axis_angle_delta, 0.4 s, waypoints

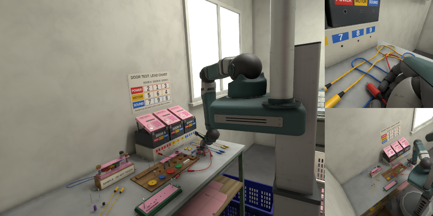R 428 -337 -3, 56 6 -83, 12 -99 1, 10, tips 18 30 106, 17 65 108, 6 44 77. Camera -76 733 527, 58 -79 -18, -81 -57 -10

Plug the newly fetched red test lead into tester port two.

position: 0.2 0.1 -0.3; rotation: 0.90 0.43 0.09 0.1; gripper: 0.0; thumb: 0.0 0.6 -0.2; index: 0.1 -0.6 -0.2; middle: 0.0 -0.1 -0.4
